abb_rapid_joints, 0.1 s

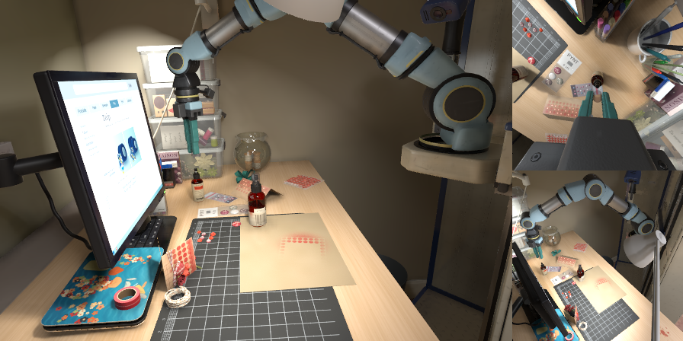R joints 60 47 0 71 0 62 -62, 485 -698 162, 0 0 -100, 3 -100 0, 15. Torso joints 614. Camera 953 97 387, -63 -71 -31, -74 68 -5
MoveAbsJ [60.3,46.9,0.3,71.4,-0.4,61.7,-61.7], vmax, fine, tool0;
g_MoveTo 14.8;
Set_torso [613.7];

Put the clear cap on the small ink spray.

MoveAbsJ [60.0,48.1,0.0,72.2,-0.8,60.0,-61.4], vmax, fine, tool0;
g_MoveTo 0.0;
